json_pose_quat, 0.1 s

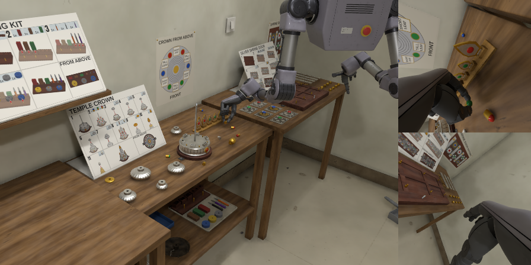R 308 -283 188, 12 -38 -92, 92 -30 25, 96, tips 15 -12 123, 26 105 124, 5 106 125, -16 106 122, -40 102 103. L 217 429 43, -56 27 -78, -56 -82 12, 2, tips 14 -33 124, 21 -56 126, 5 -44 67, -11 -40 60, -27 -38 55. Base. Camera -1541 937 888, 87 -18 -45, -18 -98 5
{"right": {"position": [0.308, -0.283, 0.188], "rotation": [0.193, 0.804, 0.559, -0.058], "gripper": 0.096, "thumb": [0.015, -0.012, 0.123], "index": [0.026, 0.105, 0.124], "middle": [0.005, 0.106, 0.125], "ring": [-0.016, 0.106, 0.122], "little": [-0.040, 0.102, 0.103]}, "left": {"position": [0.217, 0.429, 0.043], "rotation": [0.041, -0.897, 0.297, 0.326], "gripper": 0.002, "thumb": [0.014, -0.033, 0.124], "index": [0.021, -0.056, 0.126], "middle": [0.005, -0.044, 0.067], "ring": [-0.011, -0.040, 0.060], "little": [-0.027, -0.038, 0.055]}, "base": [0.000, 0.000, 0.000]}

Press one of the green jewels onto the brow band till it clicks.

{"left": {"position": [0.199, 0.439, 0.051], "rotation": [-0.015, -0.848, 0.413, 0.333], "gripper": 0.000, "thumb": [0.016, -0.043, 0.121], "index": [0.020, -0.045, 0.122], "middle": [0.005, -0.044, 0.064], "ring": [-0.011, -0.041, 0.058], "little": [-0.027, -0.039, 0.053]}}
